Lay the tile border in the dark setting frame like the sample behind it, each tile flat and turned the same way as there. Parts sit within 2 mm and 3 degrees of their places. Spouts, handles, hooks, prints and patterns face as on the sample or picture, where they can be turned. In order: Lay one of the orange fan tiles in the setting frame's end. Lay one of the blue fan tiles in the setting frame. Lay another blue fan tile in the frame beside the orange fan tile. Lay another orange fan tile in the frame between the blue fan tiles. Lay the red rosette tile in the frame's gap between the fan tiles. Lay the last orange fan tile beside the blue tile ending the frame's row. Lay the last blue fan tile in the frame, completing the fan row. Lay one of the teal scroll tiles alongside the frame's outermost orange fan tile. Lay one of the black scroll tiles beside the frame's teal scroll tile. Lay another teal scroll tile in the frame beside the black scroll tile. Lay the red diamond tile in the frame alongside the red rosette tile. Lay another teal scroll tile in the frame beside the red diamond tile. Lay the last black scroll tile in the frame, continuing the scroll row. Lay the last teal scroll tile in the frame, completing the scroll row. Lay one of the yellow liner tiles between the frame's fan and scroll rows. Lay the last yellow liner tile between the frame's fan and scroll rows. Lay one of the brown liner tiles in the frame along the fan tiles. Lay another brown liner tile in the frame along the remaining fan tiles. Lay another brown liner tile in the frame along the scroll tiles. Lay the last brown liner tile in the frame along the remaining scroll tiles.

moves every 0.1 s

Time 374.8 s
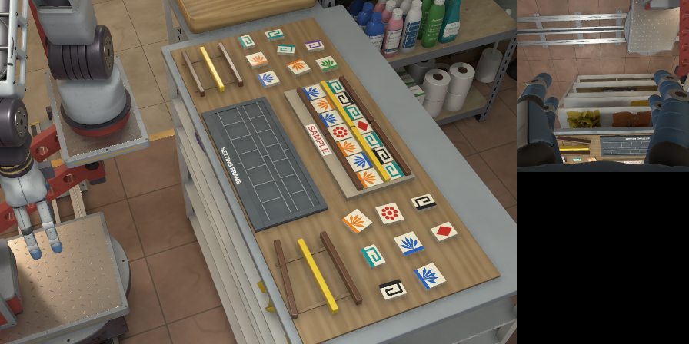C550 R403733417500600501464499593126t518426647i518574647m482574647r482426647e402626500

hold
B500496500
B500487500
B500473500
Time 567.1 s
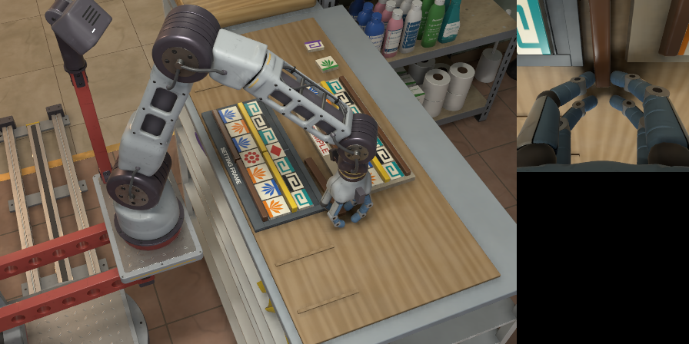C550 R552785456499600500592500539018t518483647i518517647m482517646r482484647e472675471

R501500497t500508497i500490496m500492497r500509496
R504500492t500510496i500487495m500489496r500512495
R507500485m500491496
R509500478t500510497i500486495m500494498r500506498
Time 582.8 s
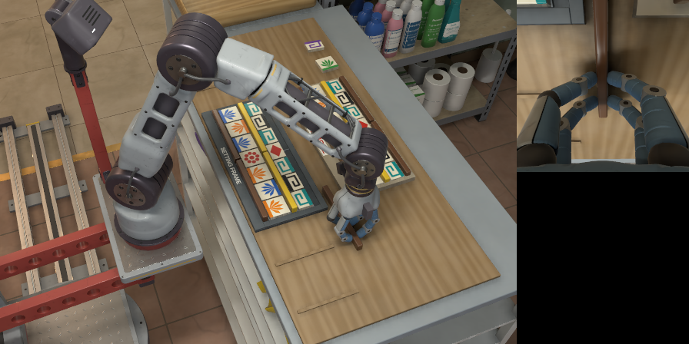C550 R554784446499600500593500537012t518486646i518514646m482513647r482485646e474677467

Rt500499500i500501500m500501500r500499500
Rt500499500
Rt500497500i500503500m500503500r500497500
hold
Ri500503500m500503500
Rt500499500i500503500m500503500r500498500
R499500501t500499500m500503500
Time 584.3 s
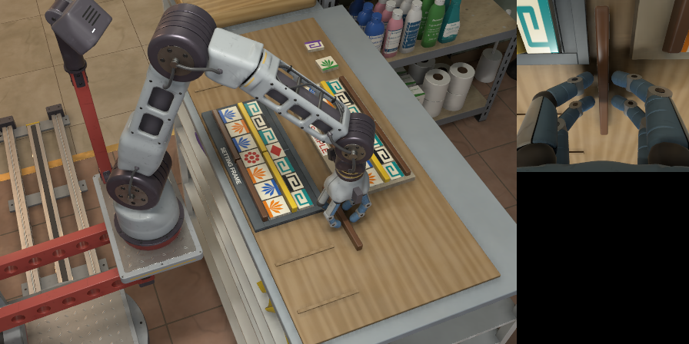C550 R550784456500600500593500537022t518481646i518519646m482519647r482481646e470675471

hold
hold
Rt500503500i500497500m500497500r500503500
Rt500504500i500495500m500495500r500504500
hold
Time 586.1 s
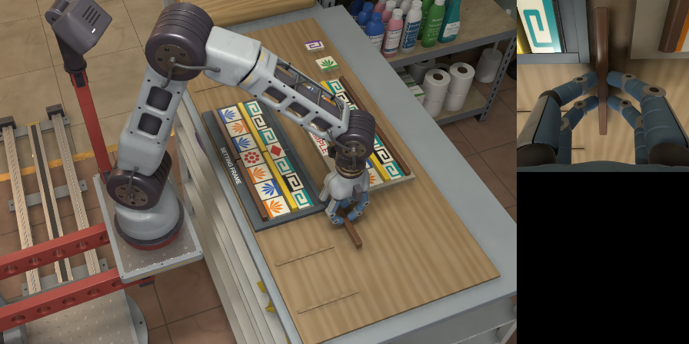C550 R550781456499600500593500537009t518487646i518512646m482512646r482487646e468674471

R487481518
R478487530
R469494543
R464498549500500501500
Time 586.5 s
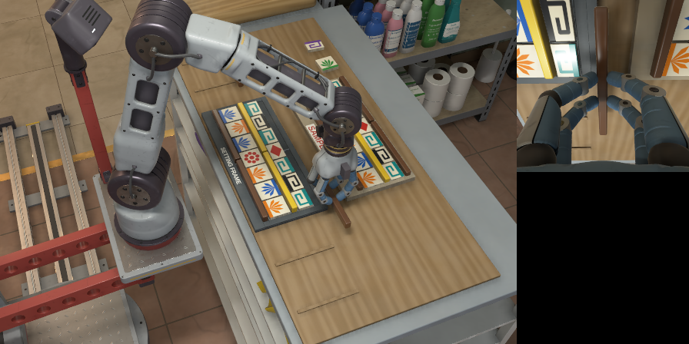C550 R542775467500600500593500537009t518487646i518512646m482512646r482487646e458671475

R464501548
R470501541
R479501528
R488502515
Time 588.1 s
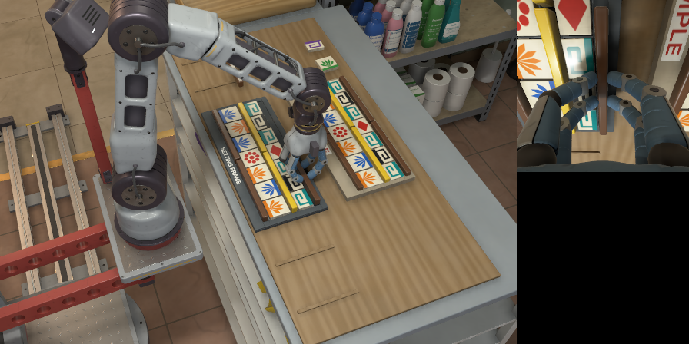C550 R529781485498600499593502537010t518487646i518513646m482513646r482486646e450670478

hold
Rt500499500i500501500m500501500r500499500
Rt500499500r500499500
Rt500498500i500502500m500502500r500498500
hold
Ri500502500m500503500
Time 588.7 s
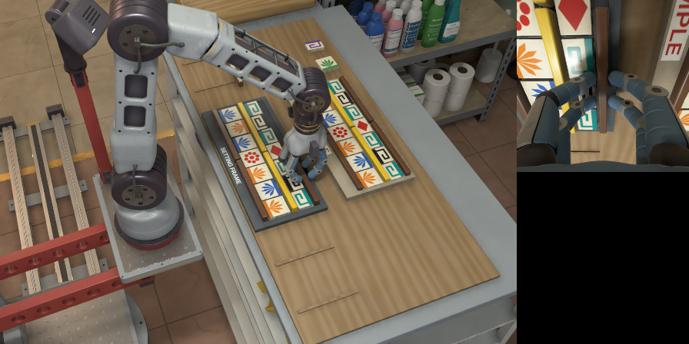C550 R529781485498600499593502537016t518484646i518516646m482515647r482483647e450670478

Rt500499500i500502500
Rt500499500m500502500
Rr500499500
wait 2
R500498500
R499495500
R498490503
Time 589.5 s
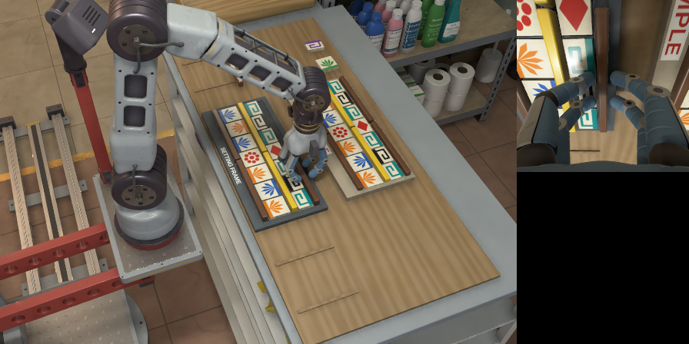C550 R529780485498600499593502537018t518483646i518517646m482517647r482482647e449670478

R496486508t500498500i500502500m500502500r500498500
R491487520t500496500i500504500m500504500r500497500
R485491534r500497500
R479496548
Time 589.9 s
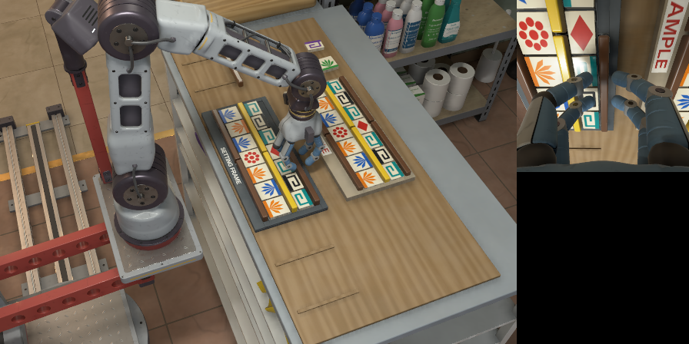C550 R525776493498600499593502537024t518480646i518520646m482520647r482480647e444669479

R474499557
R472500561501501500500
R471500562
R471500562
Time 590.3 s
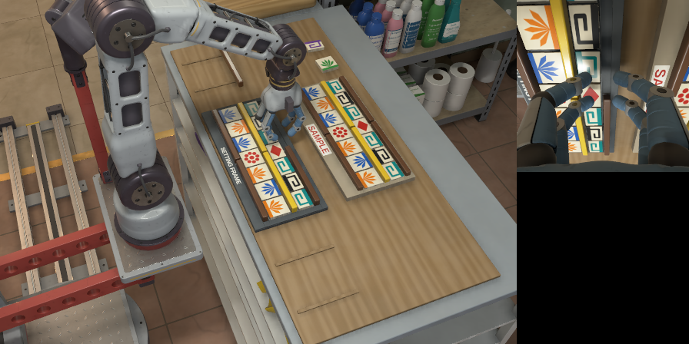C550 R515775517499600498593502537026t518479646i518521647m482521647r482479647e441669480

R471500563
R471500563
R471500563
R471500563501501500500
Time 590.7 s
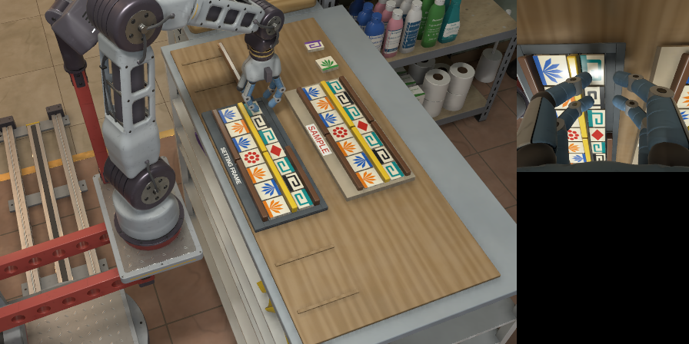C550 R503775542499600498593502537026t518479646i518521647m482521647r482479647e443669485

R471501563
R472501563
R472501563502500500500
R473502561
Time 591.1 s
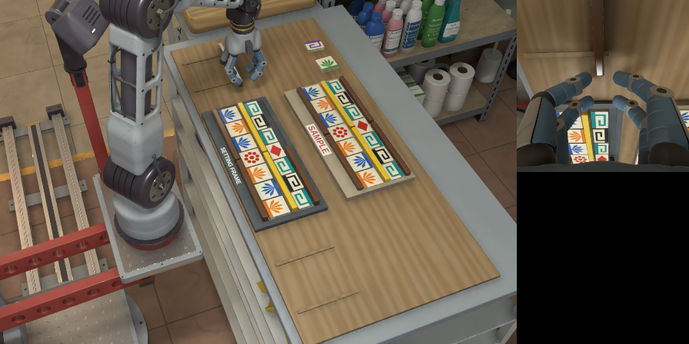C550 R492775567500600499593501536026t518479646i518521647m482521647r482479647e447671496

R475504556
R481506543
R487506529
R494505515
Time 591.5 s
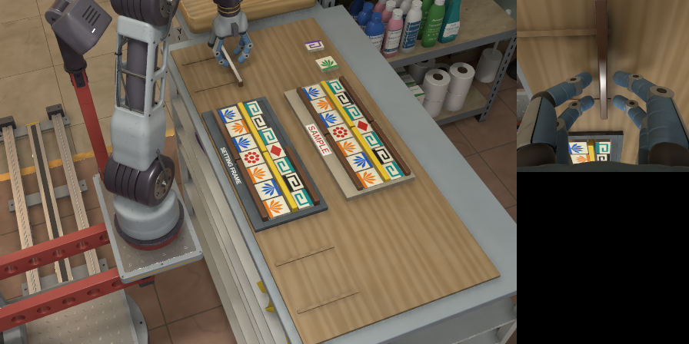C550 R484777585500600499593500536026t518479646i518521647m482521647r482479647e449674508

hold
R500501501
hold
hold
R500504500
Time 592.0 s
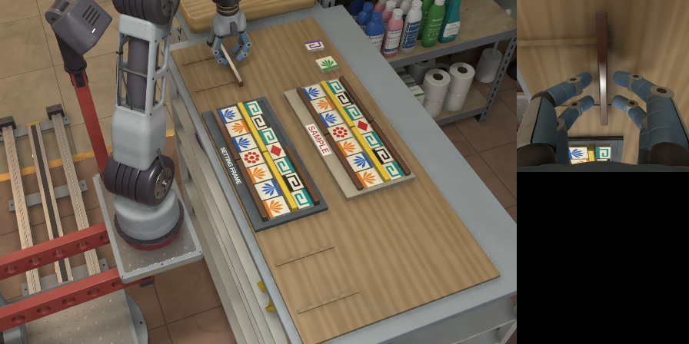C550 R484778587500600500593500536026t518479646i518521647m482521647r482479647e449675509

R501508500
R501511500
R500511500t500501500i500498500m500498500r500502500
R499508500t500505500i500495500m500495500r500505500
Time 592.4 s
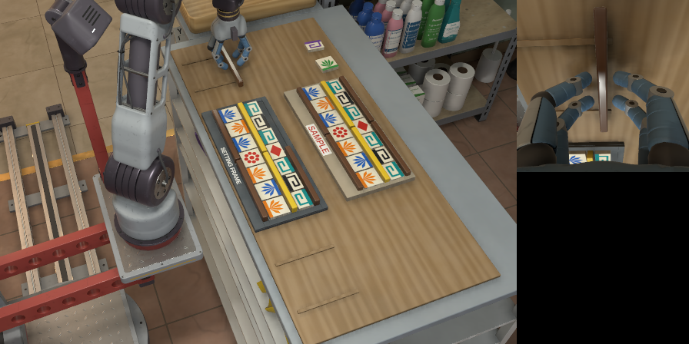C550 R484782587500600500593500536025t518479646i518520646m482521647r482480647e450675511

R500505500
Rt500505500i500495500m500495500r500505500
Rt500505500i500495500m500495500r500505500
Rt500505500i500495500m500495500r500505500
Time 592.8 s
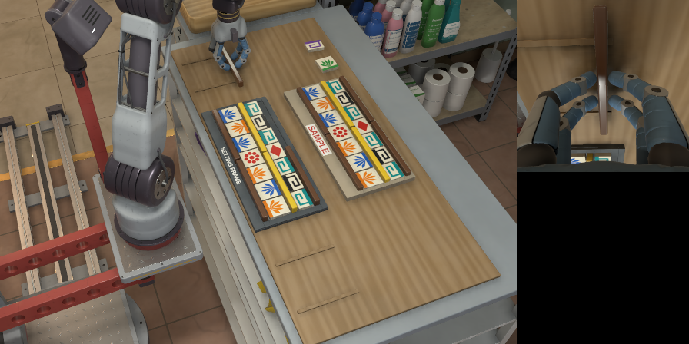C550 R484783587500600500593500536013t518486647i518515647m482515647r482486647e450676511

Rt500505500i500495500m500495500r500505500
Rt500501499i500499499m500498499r500502499
Rt500504498i500494497m500493497r500506497
Rt500507496i500489495m500489495r500511495
Rt500509496i500486494m500486494r500514494
R500499500i500487495
R500496500
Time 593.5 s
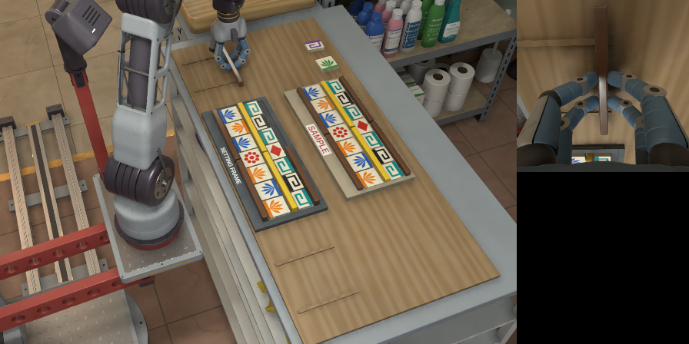C550 R484783587500600500593500536009t518487646i518513646m482513646r482487646e450676511

R500491500
R501483497
R504478492
R510480479
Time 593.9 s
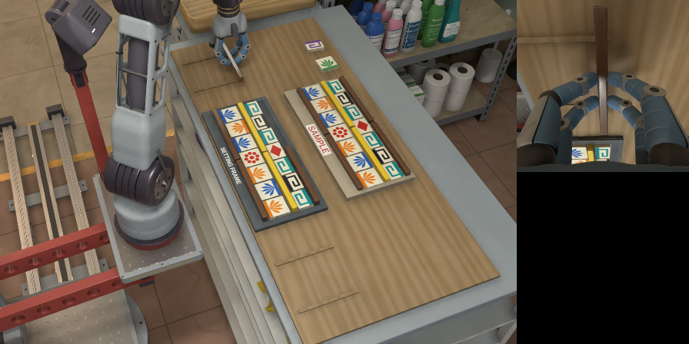C550 R484777585500600500593500536009t518487646i518513646m482513646r482487646e449674508

R517487466
R524493452
R529497444
R531499439
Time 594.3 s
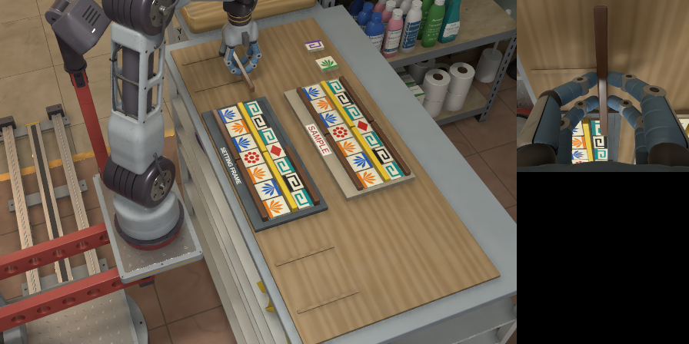C550 R493774568499600500593500536009t518487646i518513646m482513646r482487646e447671496

R531500438
R531500438
R531500439
R528502444
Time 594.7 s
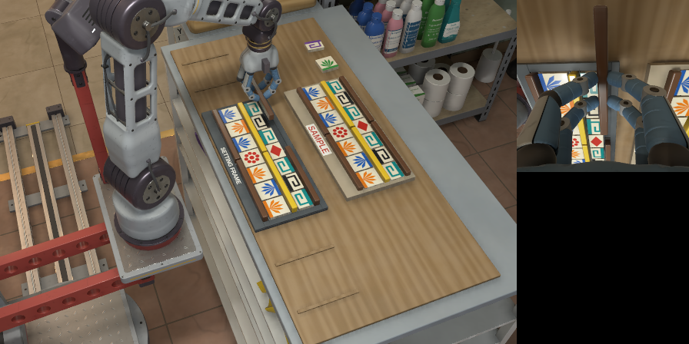C550 R505774543499600501593501536009t518487646i518513646m482513646r482487646e443669485

R524504453
R516505468
R509505482
R504504493
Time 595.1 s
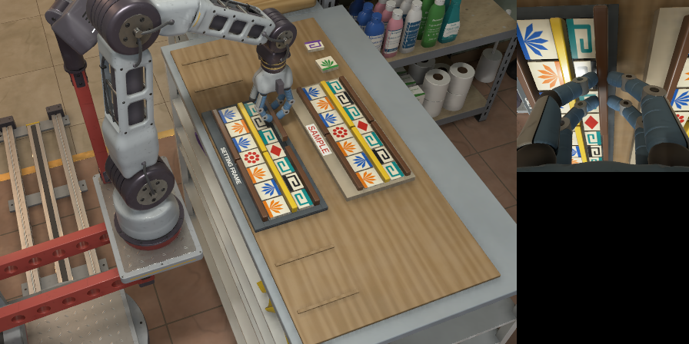C550 R512775529499600501593501536009t518487646i518513646m482513646r482487646e443669482

hold
R500501500
hold
hold
hold
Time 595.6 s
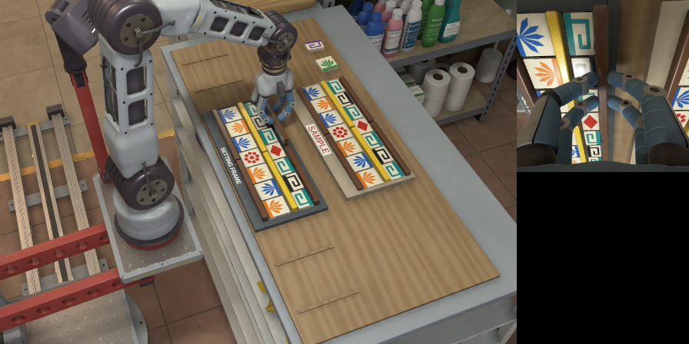C550 R512776528499600500593501536009t518487646i518513646m482513646r482487646e443669482

R500503501
R500507501500500499500
R500511500
R499511499
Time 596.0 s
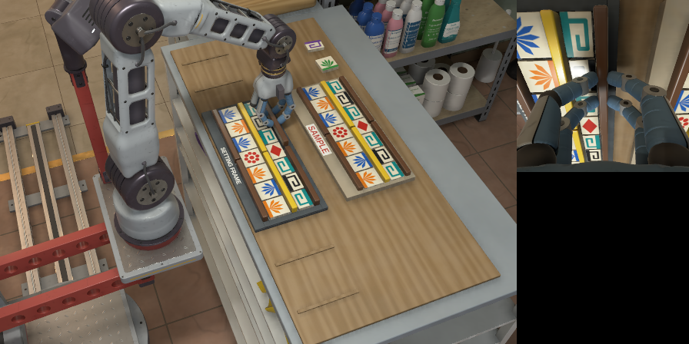C550 R512779528500600500593500536009t518487646i518513646m482513646r482487646e444669483

R500508500
R500505500t500506498i500491497m500490496r500510496
Rt500502499i500497499m500497499r500503499
Rt500499500i500501500m500501500r500499500
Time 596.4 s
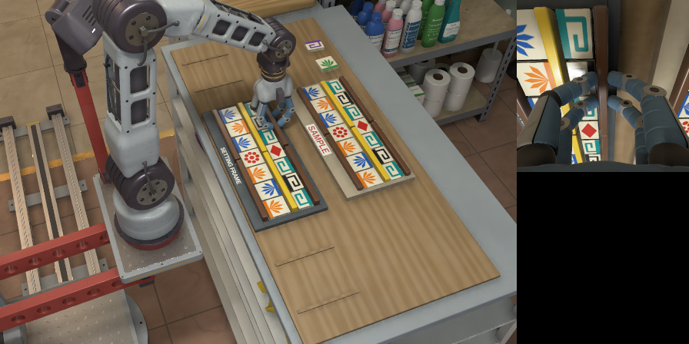C550 R512781528500600500593500536010t518487646i518513646m482513646r482487646e445669484

hold
Rt500499500i500501500m500501500r500499500
Rt500499500r500499500
Rt500498500i500502500m500502500r500498500
Rr500498500
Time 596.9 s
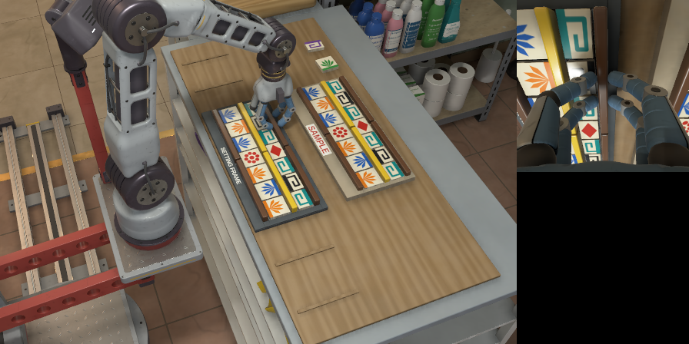C550 R512781528500600500593500536014t518485646i518515646m482515647r482485646e445669484

Rr500498500
Rt500499500r500498500
Ri500501500m500501500
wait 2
R500498500
R500494500500500501500
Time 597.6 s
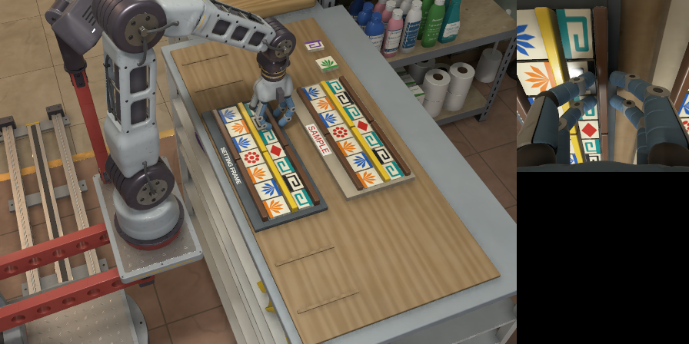C550 R512781528500600500593500536017t518483646i518517646m482517647r482483646e445669483

R500485500
R500475500t500498500i500502500m500502500r500498500
R499465500t500494500i500506500m500505500r500495500
R498459499t500491500i500509500m500509500r500491500
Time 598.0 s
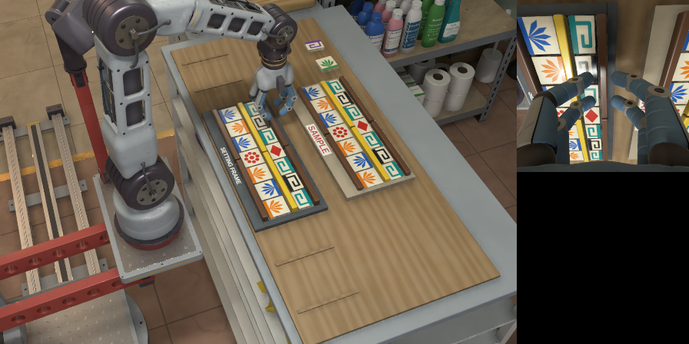C550 R512770528500600500593500536024t518480646i518520646m482520647r482480646e441669481

R495456498t500489500i500511500m500511500r500489500
R493456497t500489500i500512500m500512500r500488500
R491461497
R491469497i500505500
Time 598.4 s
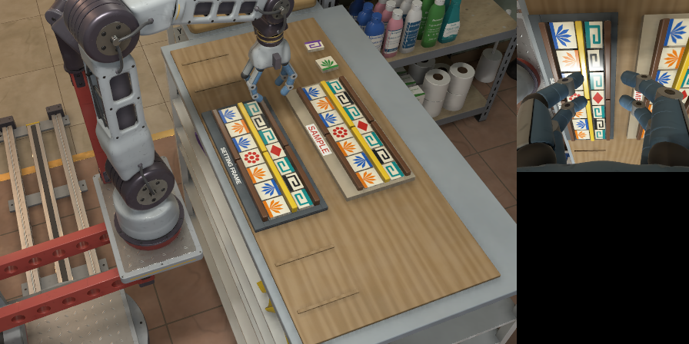C550 R509753527500600500593500536048t518468646i518532647m482532647r482468647e434669476

R493480498
R497490498
hold
R500499500
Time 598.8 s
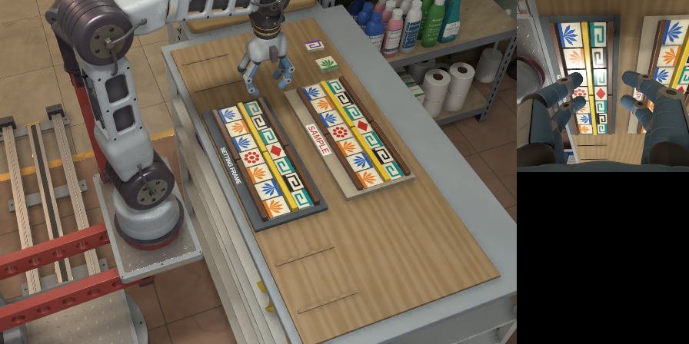C550 R508749526500600500593500536049t518467646i518533647m482533647r482467647e431669474

hold
hold
hold
hold
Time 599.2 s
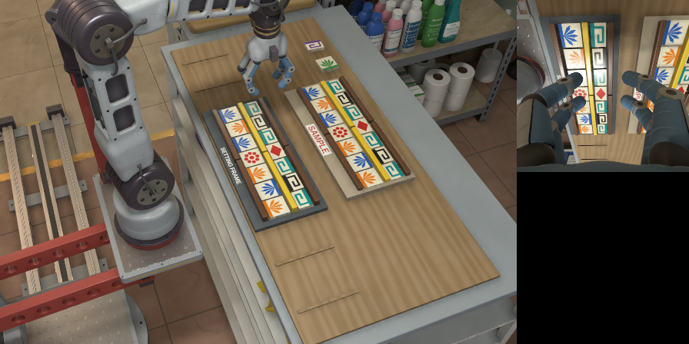C550 R508749526499600500593501536049t518467646i518533647m482533647r482467647e431669474

hold
hold
hold
hold
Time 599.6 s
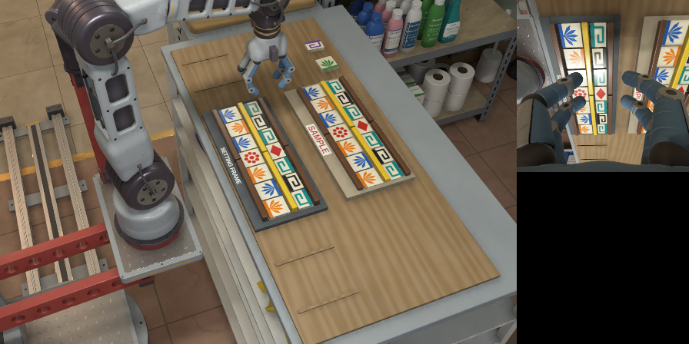C550 R508749526499600500593501536049t518467646i518533647m482533647r482467647e431669474

done
